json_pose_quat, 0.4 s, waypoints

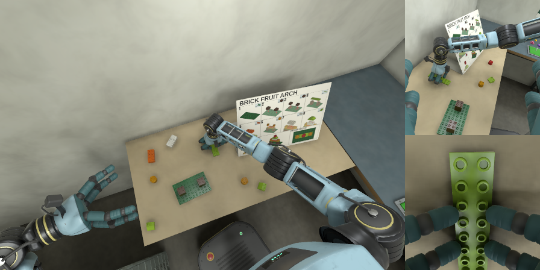R 583 -181 776, 0 0 -100, -27 -96 0, 20, tips 19 -18 108, 19 18 107, -19 18 107, -19 -18 108. L 449 195 1213, 3 -96 -27, -98 -9 20, 112, tips 19 66 131, 19 -66 131, -19 -66 131, -19 66 131. Base. Camera 256 61 1708, 39 -22 -89, -54 -84 -3
{"right": {"position": [0.583, -0.181, 0.776], "rotation": [0.000, 0.991, -0.134, 0.000], "gripper": 0.020, "thumb": [0.019, -0.018, 0.108], "index": [0.019, 0.018, 0.107], "middle": [-0.019, 0.018, 0.107], "ring": [-0.019, -0.018, 0.108]}, "left": {"position": [0.449, 0.195, 1.213], "rotation": [0.462, 0.627, -0.493, 0.389], "gripper": 0.112, "thumb": [0.019, 0.066, 0.131], "index": [0.019, -0.066, 0.131], "middle": [-0.019, -0.066, 0.131], "ring": [-0.019, 0.066, 0.131]}, "base": [0.000, 0.000, 0.000]}

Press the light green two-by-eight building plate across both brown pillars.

{"right": {"position": [0.582, -0.181, 0.791], "gripper": 0.005, "thumb": [0.019, -0.015, 0.107], "index": [0.019, 0.013, 0.105], "middle": [-0.019, 0.013, 0.105], "ring": [-0.019, -0.013, 0.105]}, "left": {"rotation": [0.461, 0.627, -0.494, 0.389]}}
